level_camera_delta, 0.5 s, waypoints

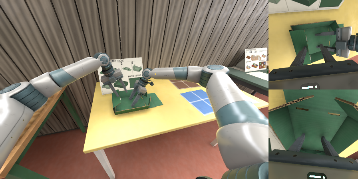R -20 492 532, -45 89 -11, 24 0 -97, 70. L -91 390 514, 34 94 9, 91 -35 23, 59. Base. Head -17 35. Camera 510, 0 58 82, 100 0 0

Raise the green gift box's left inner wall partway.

R500513500500500499501 L501504501499500501501 B500500500
